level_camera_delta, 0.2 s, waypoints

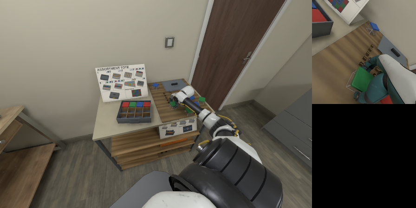R 153 614 637, 0 100 0, -37 0 93, 57, tips 15 11 125, 23 82 126, 6 85 125, -9 41 65, -21 40 59. Base. Head -40 43. Camera 661, 0 69 72, 100 -1 0

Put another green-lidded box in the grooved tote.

R500500500500500500495t500503500i500497500m500495500r500500500l500500500 B500500500
